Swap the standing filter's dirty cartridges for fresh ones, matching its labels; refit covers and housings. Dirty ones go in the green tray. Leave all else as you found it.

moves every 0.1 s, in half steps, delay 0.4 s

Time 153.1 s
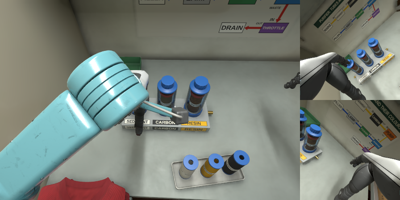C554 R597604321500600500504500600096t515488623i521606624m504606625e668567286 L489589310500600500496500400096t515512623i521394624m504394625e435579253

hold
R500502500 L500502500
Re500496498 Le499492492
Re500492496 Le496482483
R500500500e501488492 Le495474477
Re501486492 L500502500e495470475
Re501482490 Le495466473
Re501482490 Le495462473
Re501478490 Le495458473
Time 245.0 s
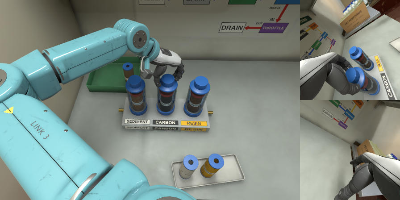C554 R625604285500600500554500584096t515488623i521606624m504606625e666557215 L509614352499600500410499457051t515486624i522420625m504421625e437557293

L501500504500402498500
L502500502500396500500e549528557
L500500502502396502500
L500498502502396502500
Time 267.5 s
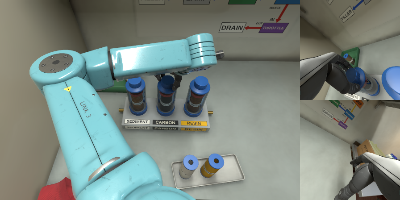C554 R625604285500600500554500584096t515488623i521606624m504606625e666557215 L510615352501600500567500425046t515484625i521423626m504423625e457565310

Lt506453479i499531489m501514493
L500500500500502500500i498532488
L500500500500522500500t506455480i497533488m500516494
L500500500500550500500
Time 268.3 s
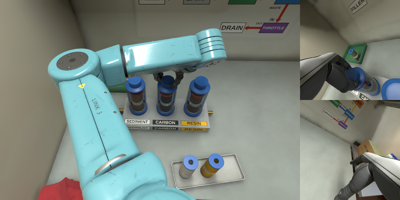C554 R625604285500600500554500584096t515488623i521606624m504606625e666557215 L510615352500600500576500435034t515477624i517427625m503429625e460567312

L500502500500606500500
L502502498498600500500
L502502498498594500500t502456479i500534487
L502502498500586498500
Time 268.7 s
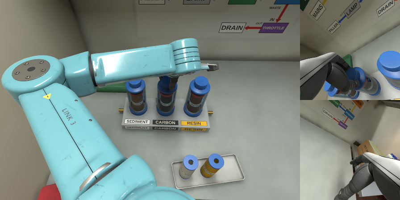C554 R625604285500600500554500584096t515488623i521606624m504606625e666557215 L509616352500600500519500402033t518477624i517427625m502431625e445562302

L502502498500582498500t504456480i495532488
L504498497500576500500t514459481i486526490m502516494
L502498498500570500500t516458481i489528489
L502500500500562500500t516458481i495532487
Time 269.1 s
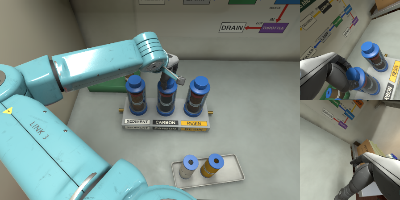C554 R625604285500600500554500584096t515488623i521606624m504606625e666557215 L509616352499600500447499415033t513477624i525428626m503429625e436557292

L504500497500554502500
L505500493500550502500i490533486m502514494
L505500491498550502500t511456480i485531487
L503500490498542500500
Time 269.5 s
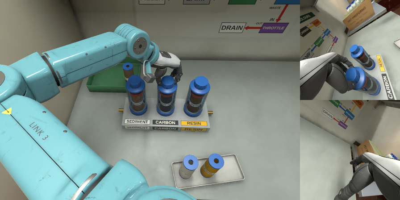C554 R625604285500600500554500584096t515488623i521606624m504606625e666557215 L509616352500600501411501455031t509475623i528429626m502430625e437557293

L503500492498530500500
L503500492498522502500e512496516
L503500492498518502500e511498509
L503500490498518502500
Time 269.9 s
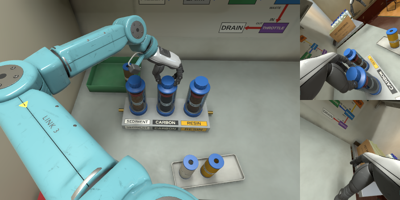C554 R625604285500600500554500584096t515488623i521606624m504606625e666557215 L509616353500600501401500490031t513476624i527428626m503432625e441560298

L503500490498518502500
L503500490498526502500
L501500488498538500500
L501500488498538500500
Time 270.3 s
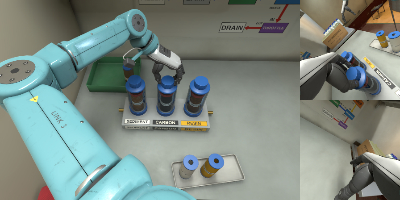C554 R625605285500600500554500584096t515488623i521606624m504606625e666557215 L509616353500600501400500505032t517476624i523427626m502432625e444560301

L502500486498530502500t498456479m504510495
L502500486498524502500
L500500486498522502500t493457480i499537485
L500498498500500500500
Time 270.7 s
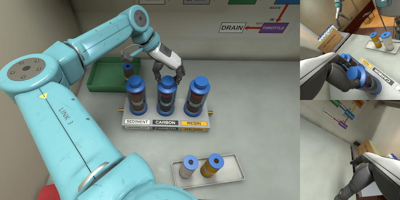C554 R625605286500600500554500584096t515488623i521606624m504606625e666557215 L509616354501600501403501523031t523476624i522426626m501434624e447562304

Lt489458480i499538485
hold
Lt488458480
hold
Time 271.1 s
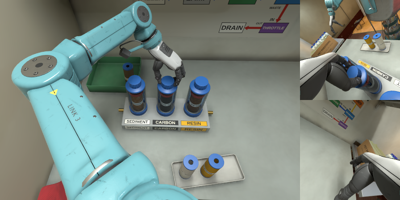C554 R625605286500600500554500584096t515488623i521606624m504606625e666557215 L510616354501600502408500538029t528475624i521425626m502436624e450563306

Lt489459481i497535487
L499498492t495479494i498519496m501504498
L499498490t501500500i500501500m500499500
L500498486498506504500t500501500i500499500
